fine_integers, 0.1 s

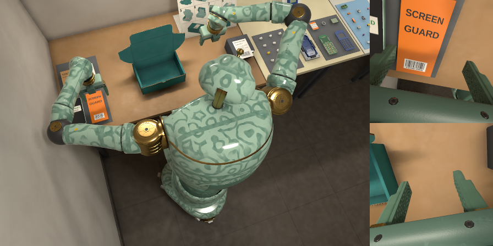R 511 -158 1002, 21 2 -98, 5 -100 -1, 60. L 446 417 891, -13 -1 -99, 2 -100 1, 94. Base. Camera -213 252 2046, 32 -15 -93, -32 -95 4
51142,-15762,100232,-31105,-715,-3319,5974,44628,41715,89062,31267,267,-2022,9390,0,0,0

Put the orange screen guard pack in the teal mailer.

51161,-15764,100184,-31092,-745,-3338,5974,43142,44041,88007,31337,114,-2148,9390,-3,2,4
